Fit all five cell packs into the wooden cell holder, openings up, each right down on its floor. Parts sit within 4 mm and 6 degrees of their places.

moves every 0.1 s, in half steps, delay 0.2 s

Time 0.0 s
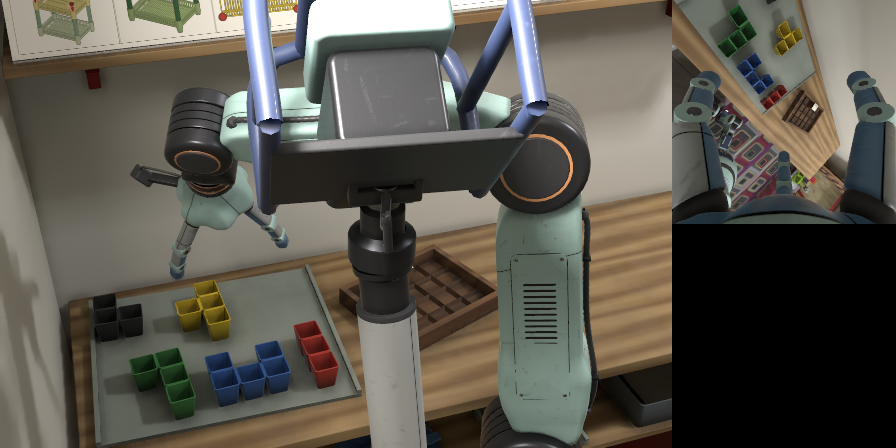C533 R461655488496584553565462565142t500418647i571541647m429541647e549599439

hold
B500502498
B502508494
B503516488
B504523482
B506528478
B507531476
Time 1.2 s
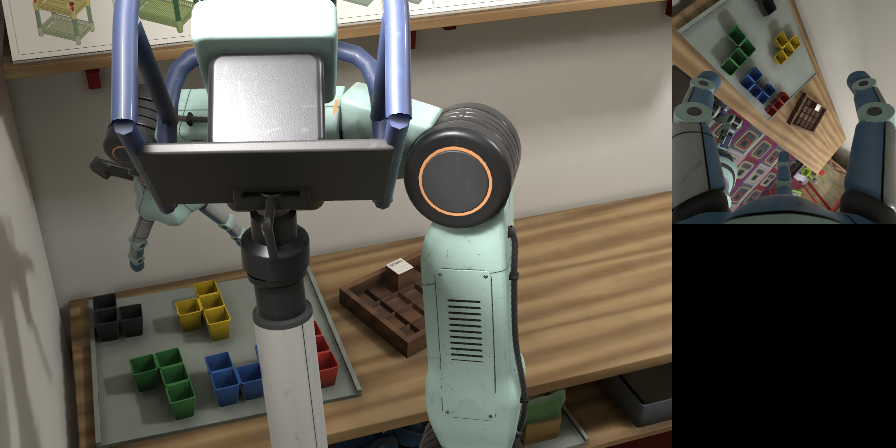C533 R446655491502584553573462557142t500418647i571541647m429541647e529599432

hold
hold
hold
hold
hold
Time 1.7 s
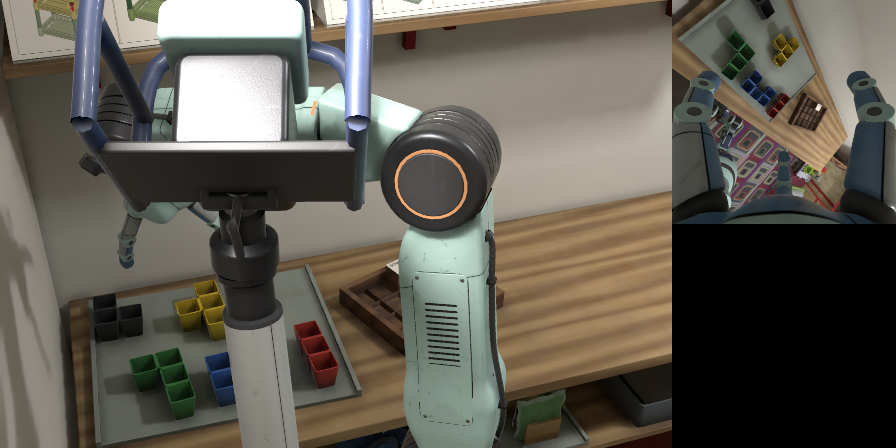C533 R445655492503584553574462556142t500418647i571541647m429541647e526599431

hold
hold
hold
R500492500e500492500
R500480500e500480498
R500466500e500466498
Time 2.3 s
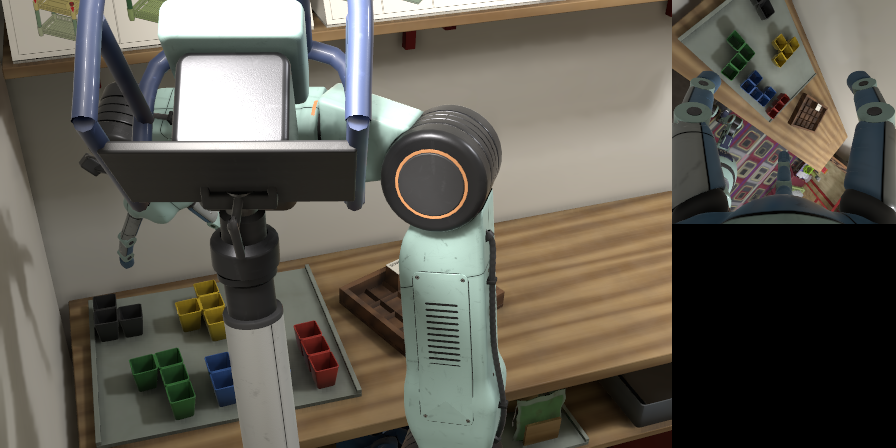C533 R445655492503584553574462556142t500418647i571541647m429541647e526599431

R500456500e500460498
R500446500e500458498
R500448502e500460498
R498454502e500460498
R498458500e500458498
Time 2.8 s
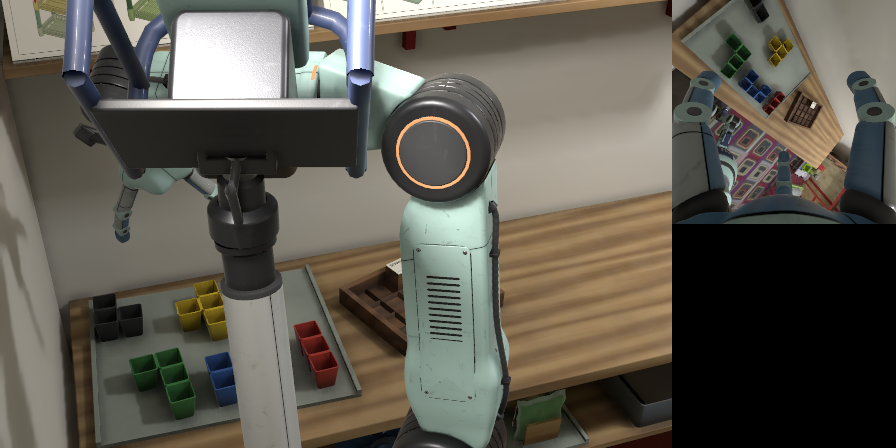C533 R445642492503584553574462556142t500418647i571541647m429541647e526588430

R500460500e500456498
R500458500e500456498
R498458500e500456498
R498460500502500500500e500454498
R500462502e500454498
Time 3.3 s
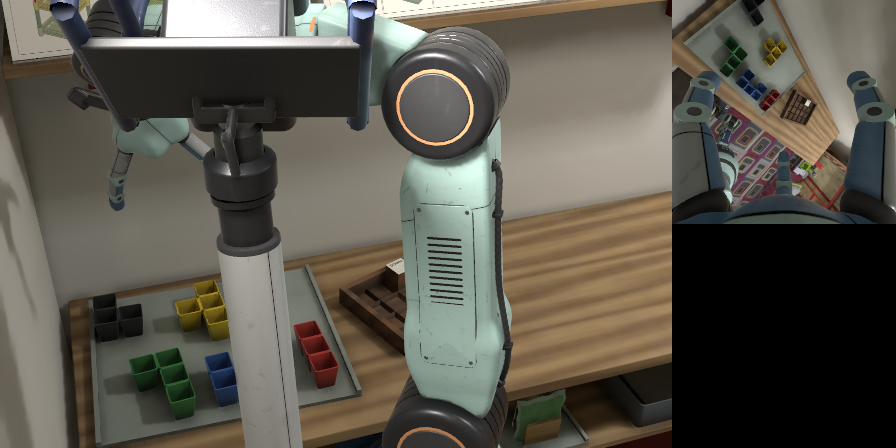C533 R445630492503584554574462556142t500418647i571541647m429541647e525577430

R500464500e500454496
R500472500498500500500e500454496
R500488500e498464498
hold
R502502498
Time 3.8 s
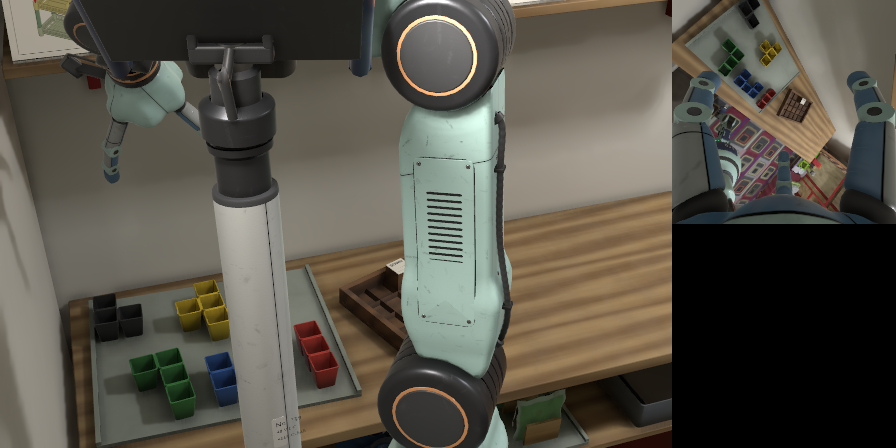C533 R445622492503584554574462555142t500418647i571541647m429541647e525565429

hold
R502494496
hold
R496504504498500502500t500511500i491495500m509495500
R496512504496502504500t500512500i490494500m510494500
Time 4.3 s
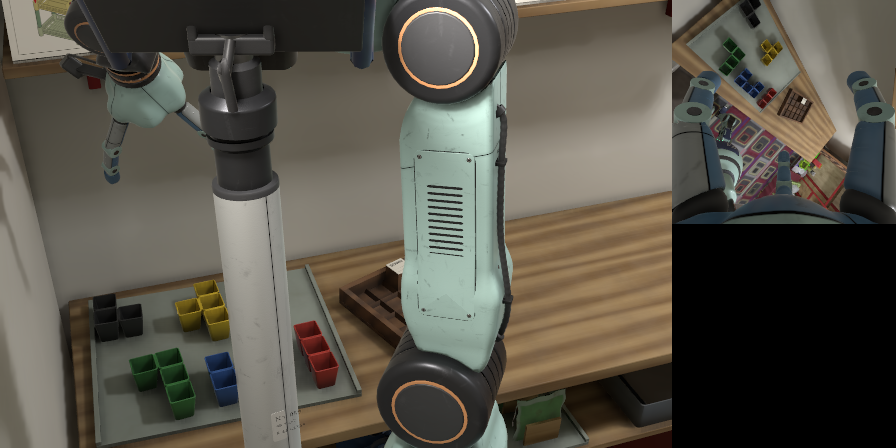C533 R445622492503584554574462556142t500418647i571541647m429541647e525565429

R495522507495506509500t500511500i490495500m510495500
R491534511494508515500t500507499i491495499m509495499
R488546515490510519500t500506500i491495500m509495500
R486562518486512524500t500505500i491494500m509494500
R484572520485512528500t500506500i490494500m510494500
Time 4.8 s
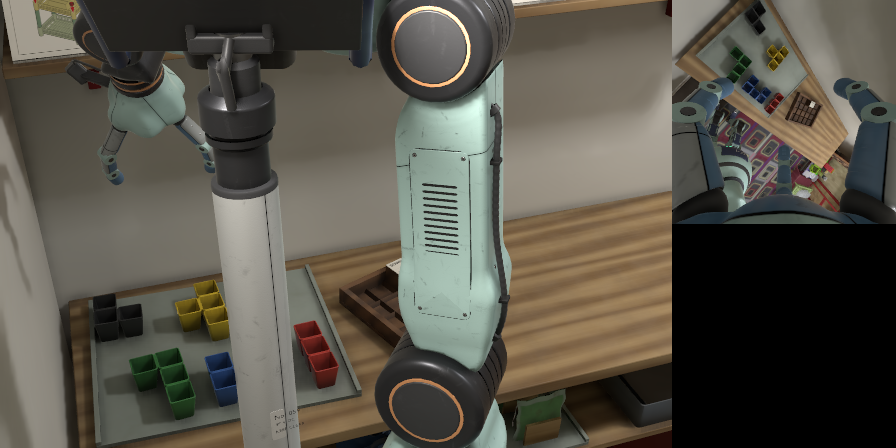C533 R443631494497587548581473553114t500434647i556532647m444532647e524565430

R482576520483514528500t500507500i490494500m510494500
R482580520483514528500t500508500i490494500m510495500
R482586522483514528500t500508500i490494500m510494500
R484588522483514526500t500508500i490494500m510494500
R484590522483514526500t500508500i489494500m510494500
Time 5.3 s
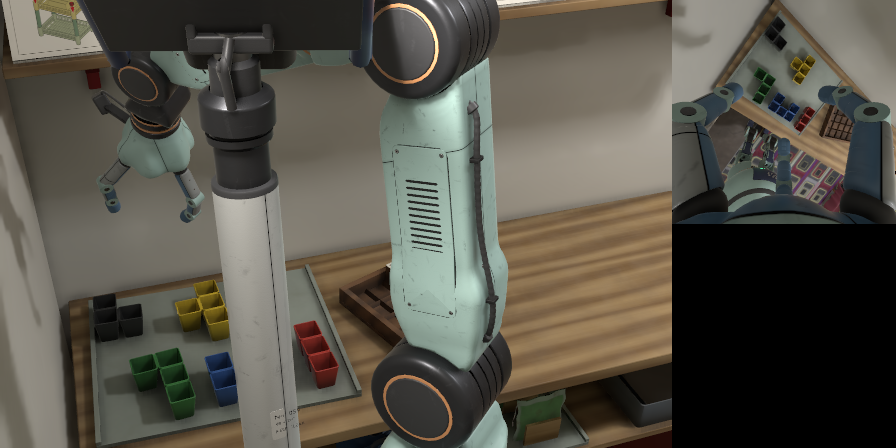C533 R437655500479591534591506542082t500445647i540523647m460523647e519565433

R484594520482514520500t500508500i489494500m511494500
R484598518483514510500t500511500i489494500m511494500
R484592516484514498500t500512500i489494500m511494500
R485584514481514488500t500512500i491495500m510494500
R487576513478512480500t500512500i495497500m505497500
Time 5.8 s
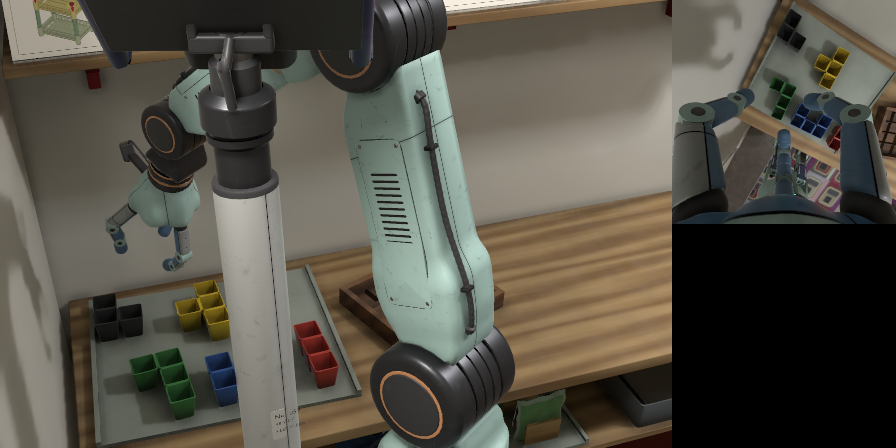C533 R433678504473593524594520528052t500459647i526515647m474515647e506570445

R487574513476510479500t500513500i496498500m504498500
R487580511477510476500t500507499i498499499m502499499
R489586511480508478500t500507497i488493495m512493495
R491586509484508484500t500504500i499500500m501500500
R495580507491506491500t500507498i492495497m508495497
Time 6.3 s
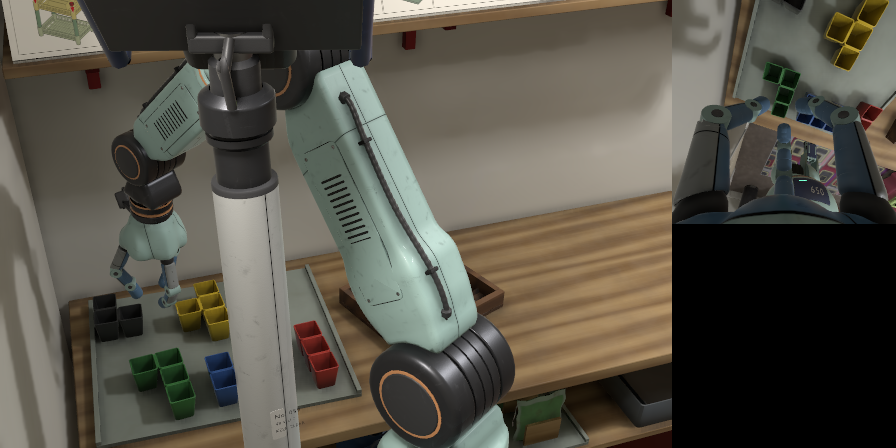C533 R430701507495600504599504515030t500474646i518511646m482511646e487584461

R496564502496504496500t500514495i486492492m514492492
R498548500t500500501i504502501m496502501
R500532500
R500516502
R500506500
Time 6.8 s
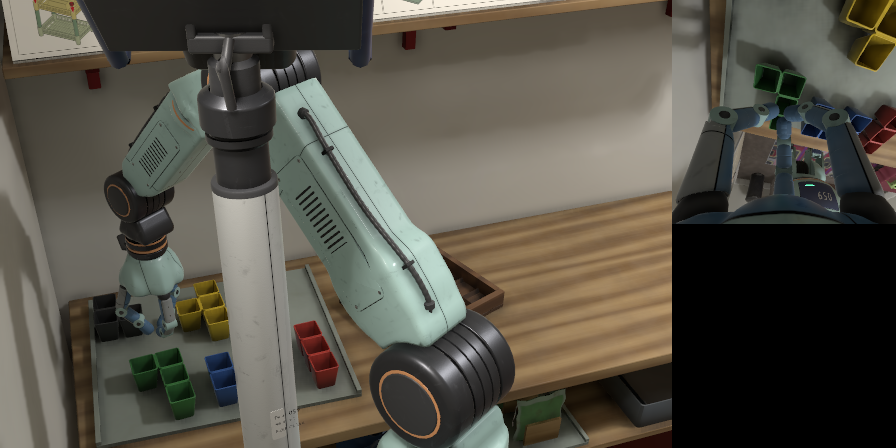C533 R429717507500600499599500512019t500480645i514508644m486508644e479594468

hold
hold
hold
R500518496
R499538492502500498500
R497552494
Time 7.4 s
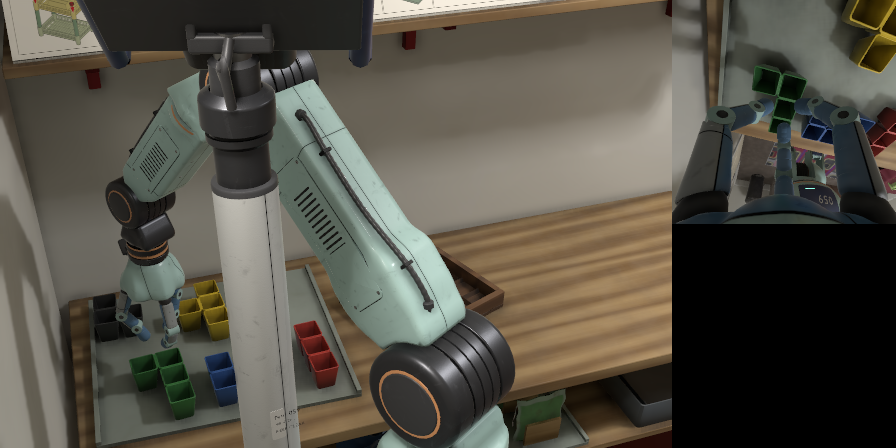C533 R429718507499600500599501512029t500478647i519511646m481511646e478595469

R498556496
R500550498
R500540500
R500524500
R500514500
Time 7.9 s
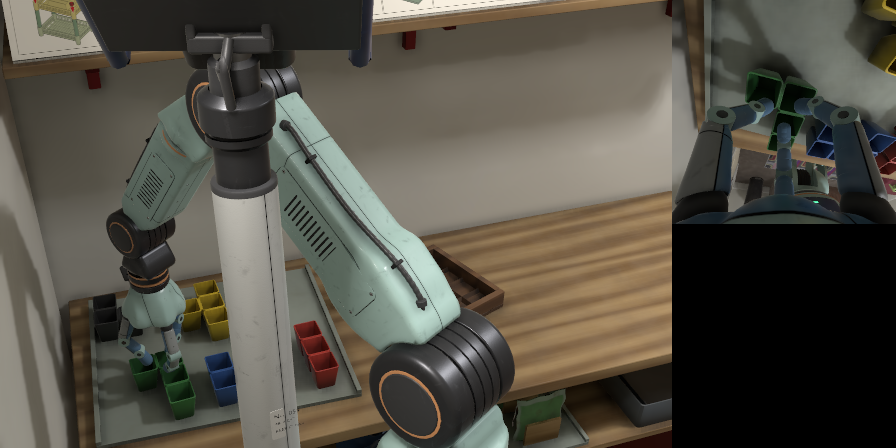C533 R429732506501600500599499512029t500478647i519511646m481511646e473602472

hold
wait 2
Rt500505500i497498500m503498500
hold
Rt500505500i496498500m504498500
Rt500505500i496498500m504498500
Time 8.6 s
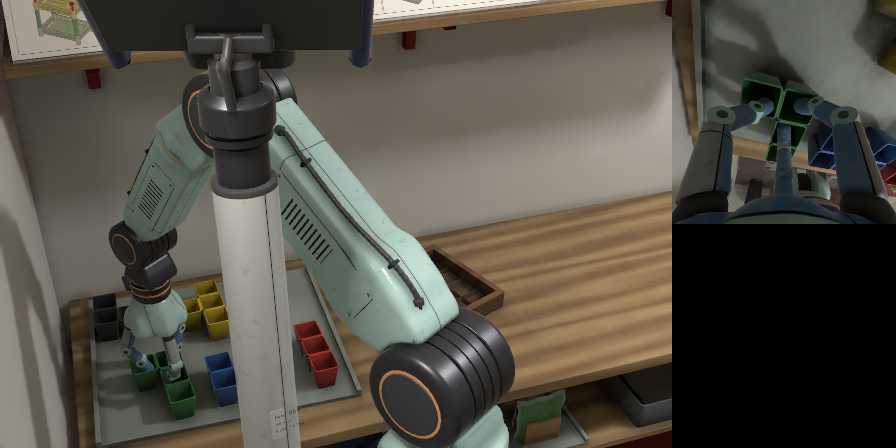C533 R429734506500600500599499512026t500480647i518511646m482511646e472603473

Rt500501500
Ri496498501m500499500
Ri496498500
Ri496497500
Ri495497500
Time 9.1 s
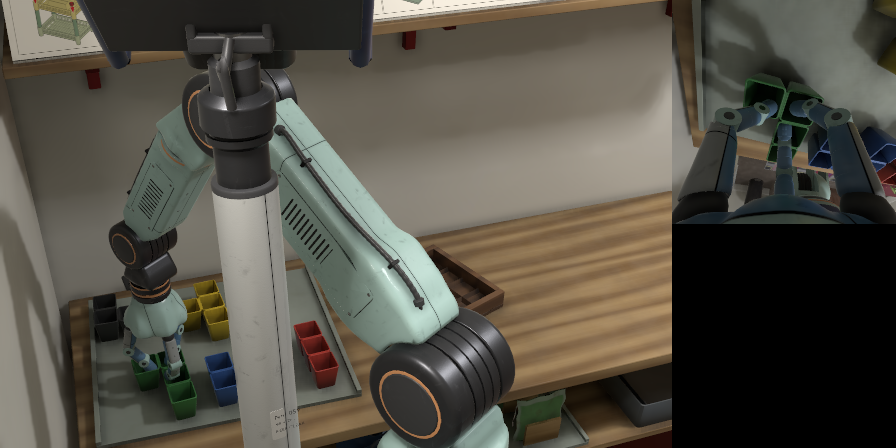C533 R429734506500600500599499512019t500482647i513508647m484510647e472603473

Ri496497500
Ri495497500
Ri495497500
Rt500505498i496498497m505497498
Rt500511495i489494492m513492493
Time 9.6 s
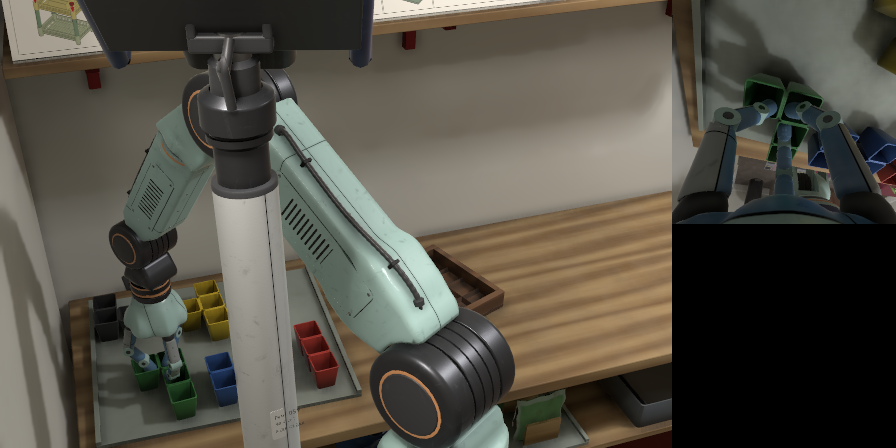C533 R429734506500600500599499512015t500482647i507504647m483510647e472603473

Rt500517491i483490486m520488488
Rt500513494i488492491m515490492
R500492500
R500480500
R500460500
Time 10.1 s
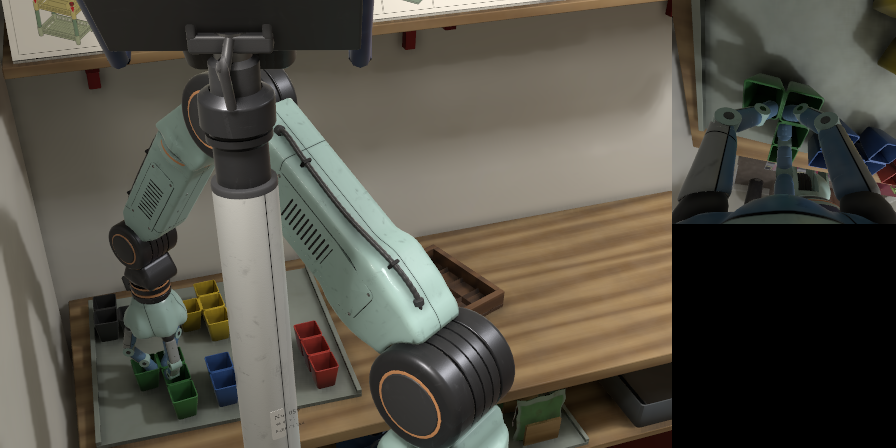C533 R429734506501600500599499512010t500484646i505503645m486509646e472603473

R500442500
R513428507500500502500
R534420518505498506500
R556424534511496509500
R571436545518496514500
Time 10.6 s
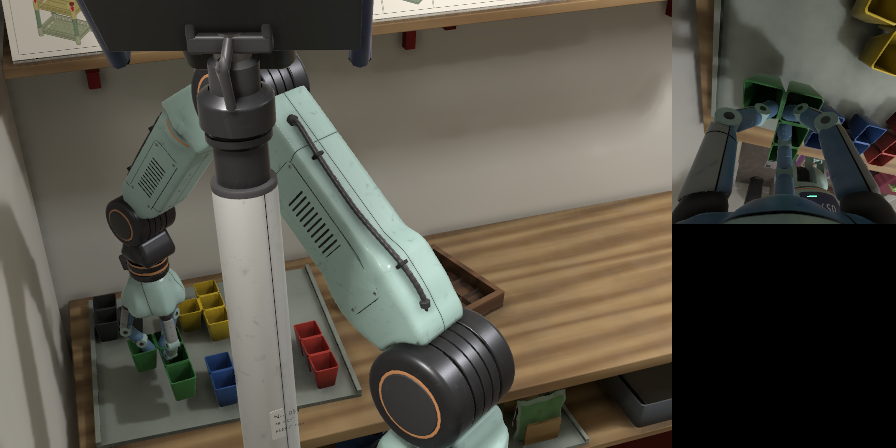C533 R431720507499600501599501512010t500484646i505503645m486509646e481592468

R582450549524494517500
R586462551528494519500
R588470553530496515500
R590476555527496507500t500514493i487491491m515489490
R588480555520496500500t500513494i488492492m514489491
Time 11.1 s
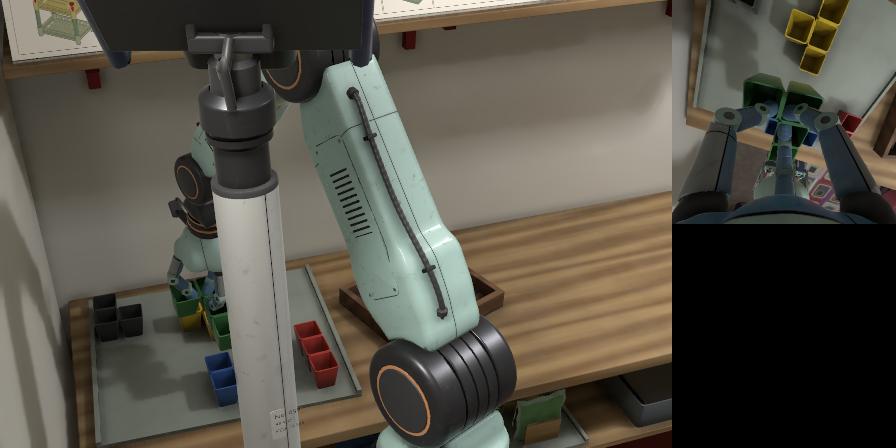C533 R451705520483596521597513518010t500484646i505503645m486509646e500578462

R591482556515496494500t500515492i486491490m516488489
R589486559511496491500t500513494i488492492m514489492
R591490560509496489500t500515493i486491490m516488490
R591492558509498489500t500516491i485490488m518487488
R593494558509498489500t500517491i484489487m519486487
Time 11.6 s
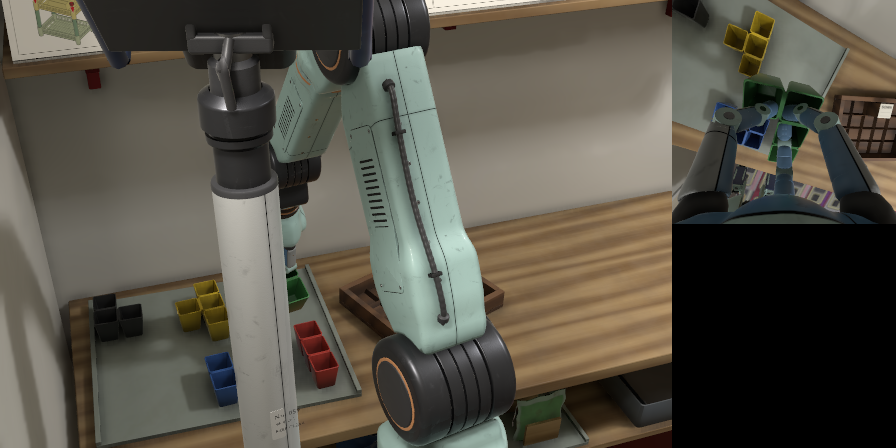C533 R475700536483592535597509524010t500484646i505503645m486509646e510576463

R593496558509498489500
R593500558509496487500i484489488
R591504556507496487500
R591510556505498487500
R589522557501498488500
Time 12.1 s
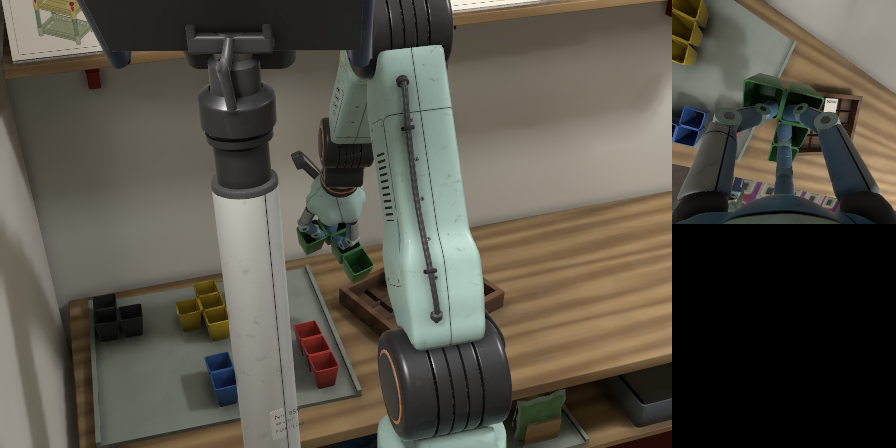C533 R503699554491590542596496528010t500484646i505503645m486509646e518578469

R585534557493498489500
R578544554483496490500
R576552552473496491500t500515493i487490491m516488490
R572550550467498494500t500516492i485489489m518487488
R566540547465496496500t500517491i484489488m519486487
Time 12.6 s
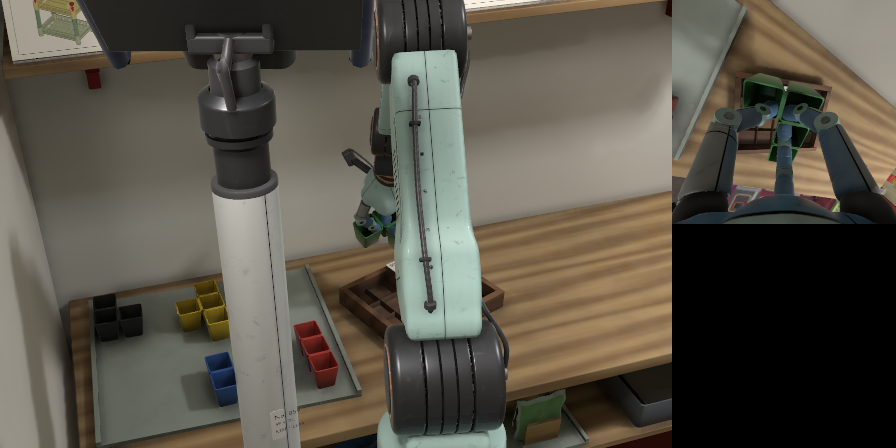C533 R523708567498594533594491532010t500484646i505503645m486509646e525590486

R561528542468496498500t500515493i487490491m516488490
R556518538472498499500t500513493i490492492m514489491
R548510533478498498500t500512494i491492493m512489492
R537504526486496500500
R524500517492498501500
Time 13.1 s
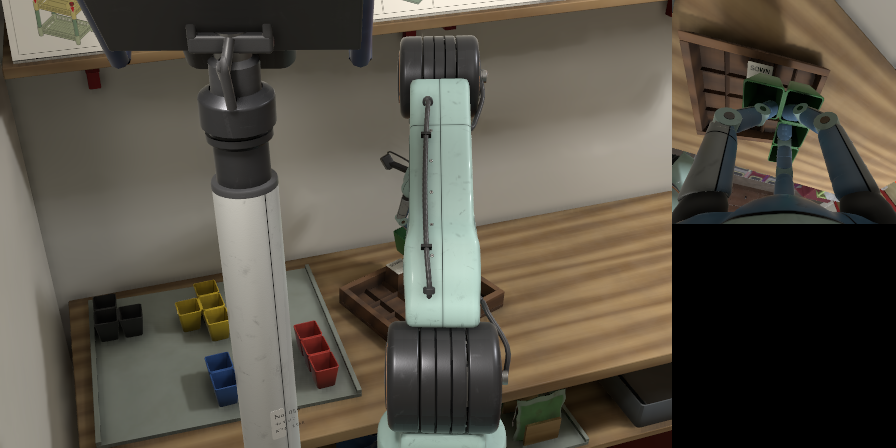C533 R541716578500600503593499536010t500484646i505503645m486509646e534611502

R513500509
R504500504
hold
R500500500
hold
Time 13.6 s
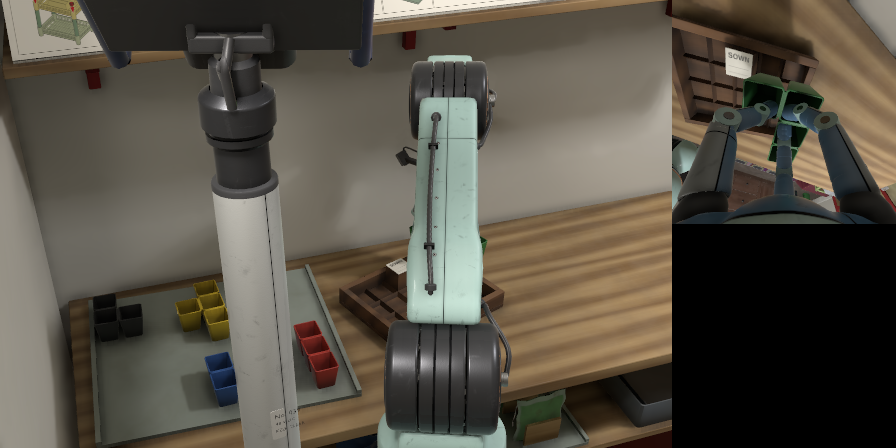C533 R545717582499600498593501538010t500484646i505503645m486509646e536616505

hold
R494504501
R488510503
R488518503500502500500
R492524503
R496534500
R498542500
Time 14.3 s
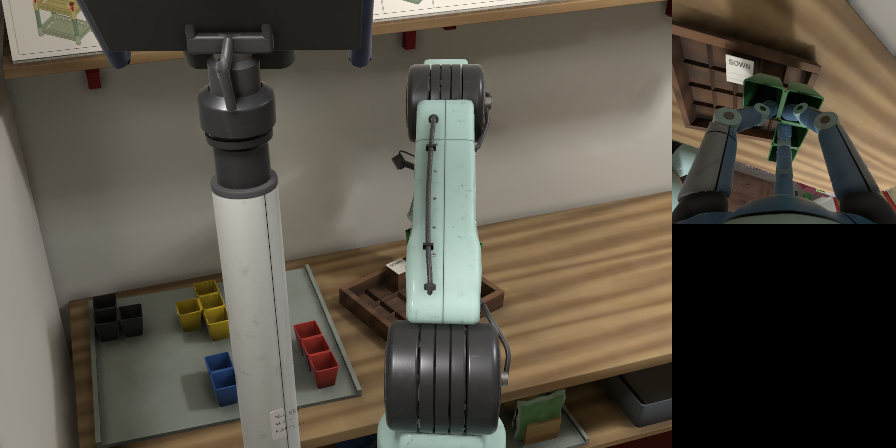C533 R543720582499600498593501537010t500484646i505503645m486509646e535618506

R500546500
R500542502502500500500
R500536500
R500528500
R500518498
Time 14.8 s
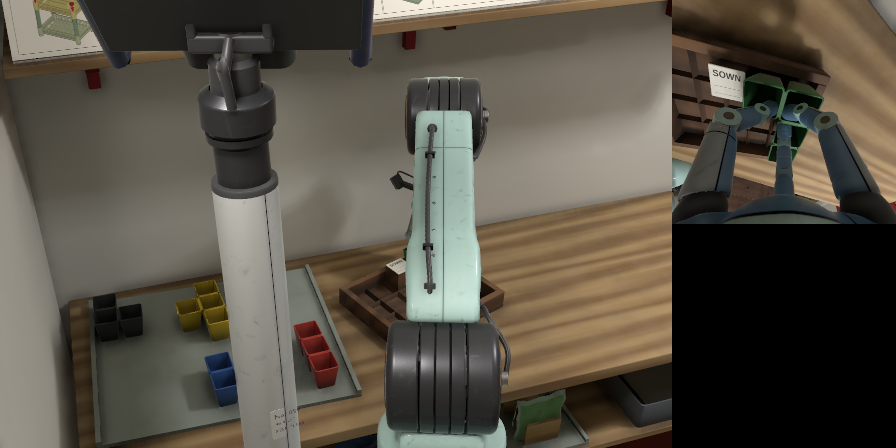C533 R543732582500600498593501537010t500484646i505503645m486509646e535624509

R500512500t500513493i492492494m512489492
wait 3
Rt500507497i496496497m506494496
Rt500501500i499500500m501500500
Rt500498500i502501500m498501500
Rt500497500i503501500m498501500
hold
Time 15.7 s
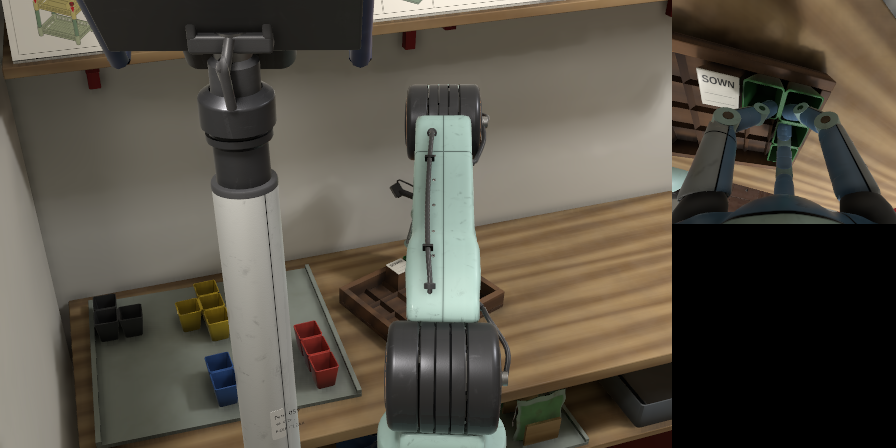C533 R543734582499600499593501537013t500482647i506503646m485510646e535626509

hold
Rm499500500
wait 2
R500488500t500496500i510507500m496502500
R500472498t500495500m495502500
R498452498t500498500i510506501m497501500
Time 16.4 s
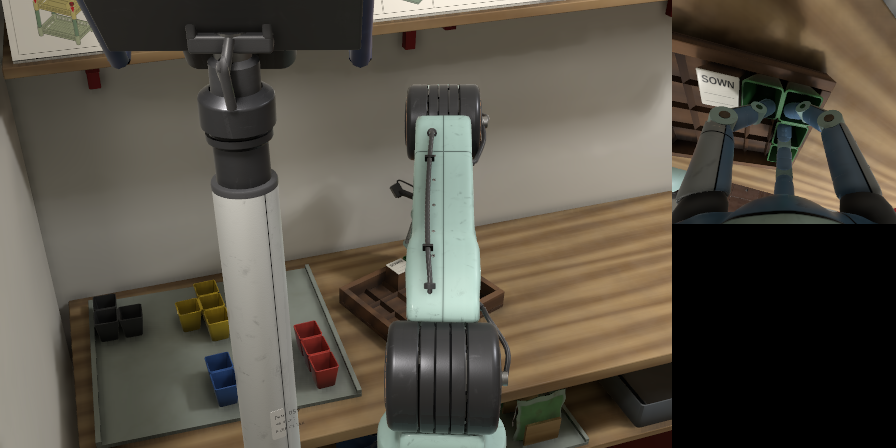C533 R543734582500600499593501537019t500479646i510505646m483510646e535626509

R491440495502500500500m500500501
R469436489512498499500i503502501
R448440482522496498500
R439450478530496499500
R443460478534496500500
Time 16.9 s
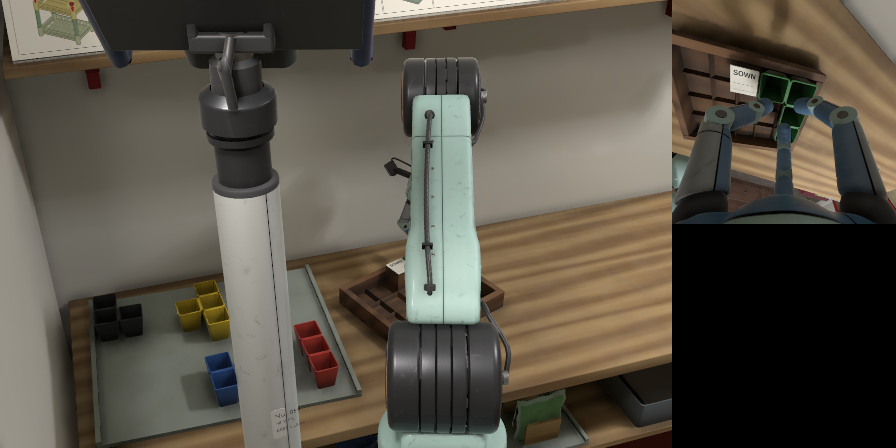C533 R537719580500600508592497538030t500477646i519511646m480512647e531610502

R443468478536496500500
R441468476534496502500
R431466473531494505500
R419466473527492505500
R408470472515492506500
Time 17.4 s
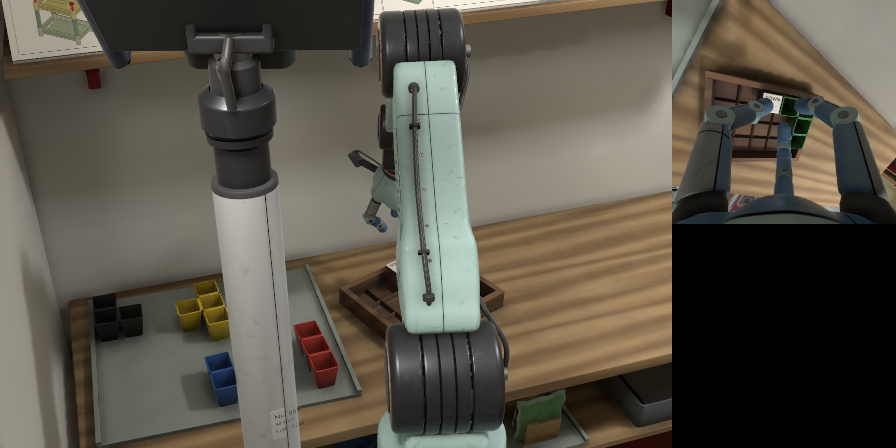C533 R520709575498592539591485539030t500477646i520511647m481511647e523591487

R404476470505492506500
R404484472499492506500
R402490470497492506500
R400494469497492506500
R400498469499492506500
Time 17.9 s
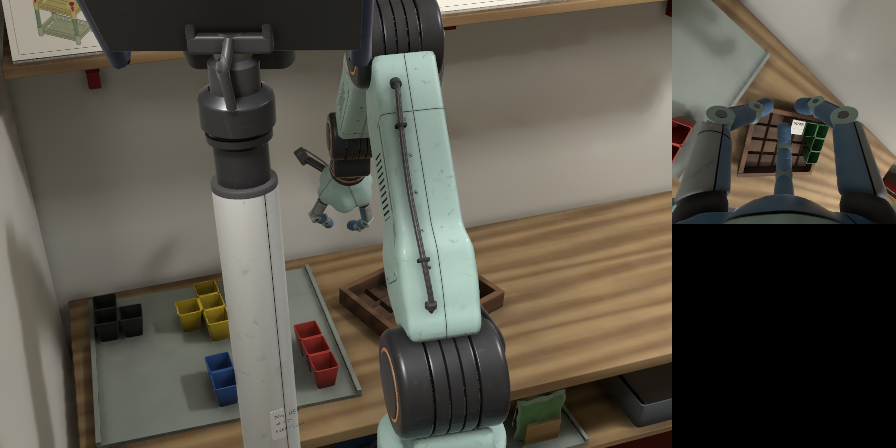C533 R494703567490589544589487544030t500477646i520511647m481511647e514585478

R400506471499490506500
R402512470497490506500
R406526472490492503500
R409538474482492500500
R421542478473494493500
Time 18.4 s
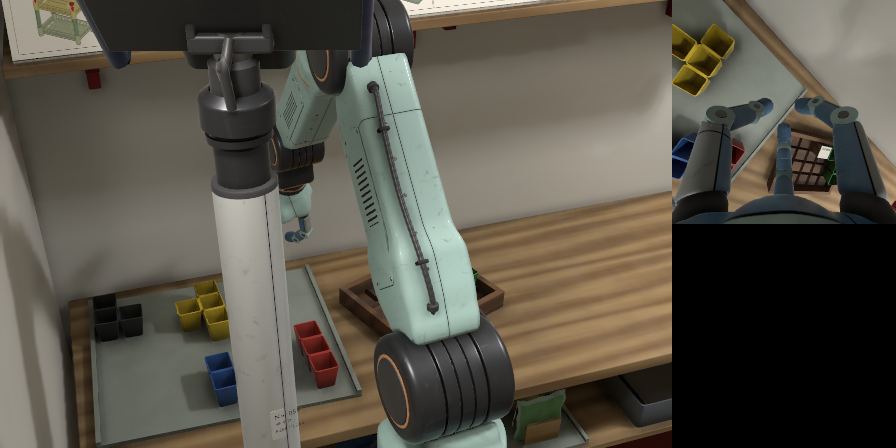C533 R468705558484590540585493551030t500477646i520511647m481511647e503587477

R430538482469494489500
R438532485468494487500
R440530484468496485500
R444530486472496485500
R453530489479496488500
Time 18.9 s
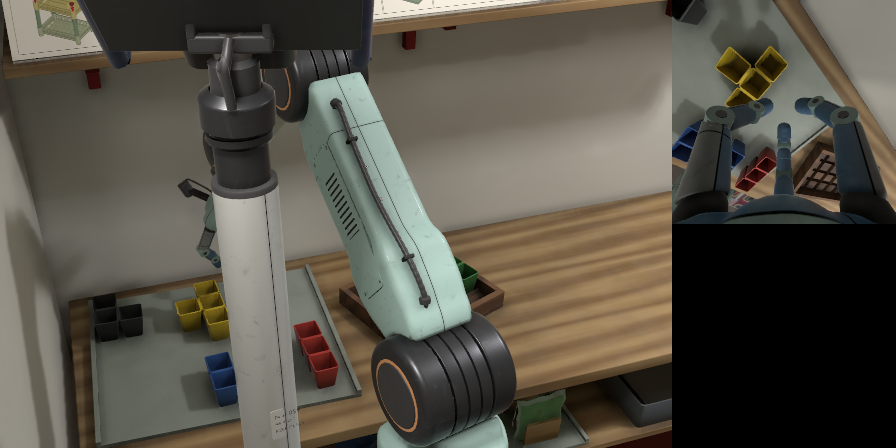C533 R449715552493599513582499557030t500477646i520511647m481511647e490601485

R463526490485498492500
R471518491491498495500
R481512496
R494506499498500500500
hold
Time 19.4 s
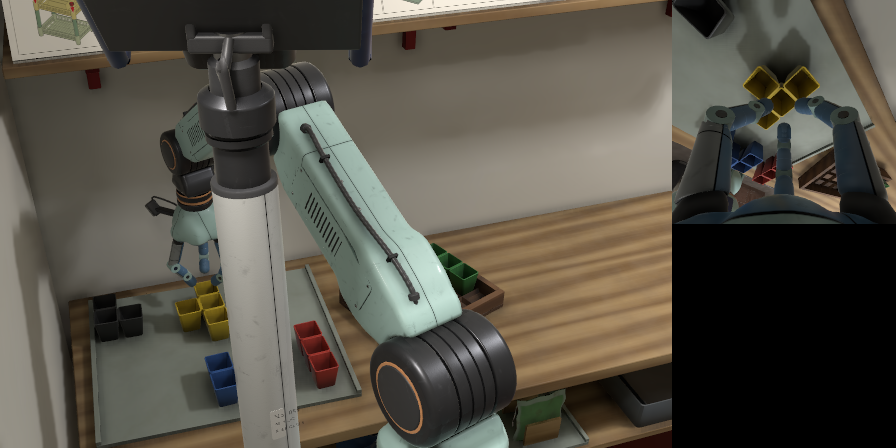C533 R439721549500600500581500559030t500477646i520511647m481511647e483612489

R500500500500500500500
hold
hold
R498516500
R496530502500502500500
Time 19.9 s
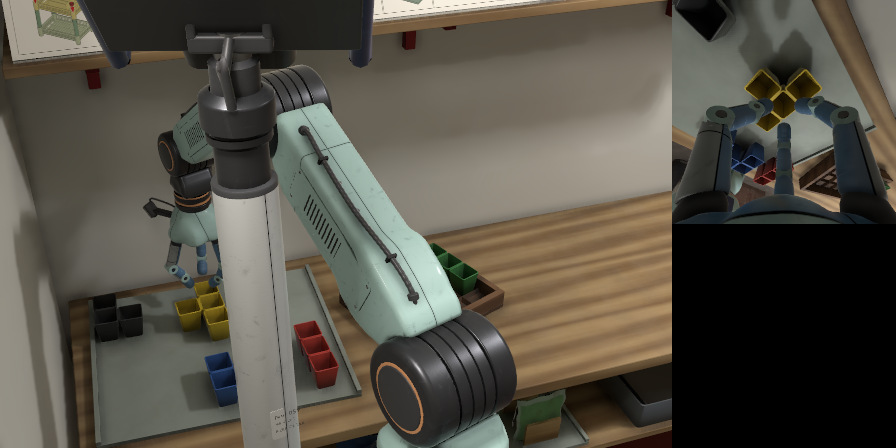C533 R439722549500600500581500559030t500477646i520511647m481511647e482613489

R496540502
R498542500
R498538500
R500530500
R500518500
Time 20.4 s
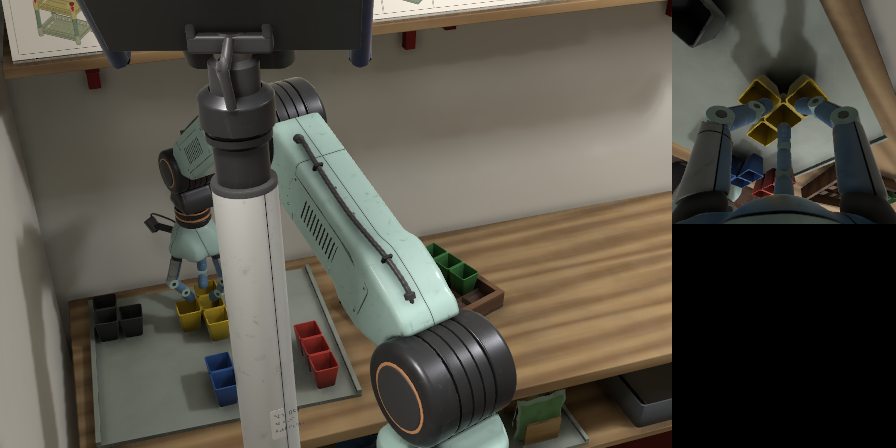C533 R438732549500600500581500558030t500477646i520511647m481511647e480619492

R500510500
R500506500
R500502500
hold
hold
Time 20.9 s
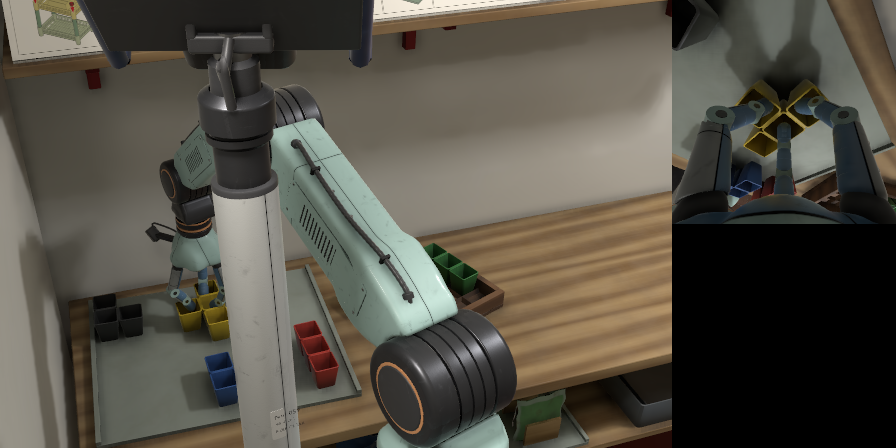C533 R438734550500600500581500558029t500477646i520511647m481511647e480621492

Rt500504500i496498500m505497500
hold
Rt500504500i496497500m505497500
Rt500504500i496497500m505497499
Rt500505500i498499500m505497500
Rt500499500i500500499m505497500
Rt500499500m504497500
